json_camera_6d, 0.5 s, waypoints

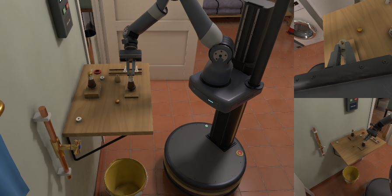R -82 -125 1204, 2 96 -27, -100 2 -2, 14. Base. Camera 783, -1 -76 -65
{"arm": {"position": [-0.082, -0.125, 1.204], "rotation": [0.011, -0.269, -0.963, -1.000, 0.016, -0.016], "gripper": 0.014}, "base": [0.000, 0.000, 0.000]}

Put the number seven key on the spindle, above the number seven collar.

{"arm": {"position": [-0.081, -0.125, 1.204], "rotation": [0.011, -0.268, -0.963, -1.000, 0.017, -0.016], "gripper": 0.039}, "base": [0.000, 0.000, 0.000]}
